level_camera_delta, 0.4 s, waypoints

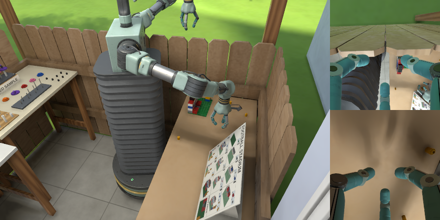R 283 930 980, -3 100 -9, -65 -8 -75, 39, tips 0 -28 147, 24 14 147, -24 14 146. L 125 537 1507, -1 100 0, 98 1 18, 60, tips 0 38 146, 33 -19 147, -33 -19 147. Base. Camera 1014, -3 64 77, 100 5 0

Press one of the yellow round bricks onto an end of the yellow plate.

R508522379496514499501t500500500i500500500m500500500 L500500499500500500499t500499500i500500499m500500500 B500500500
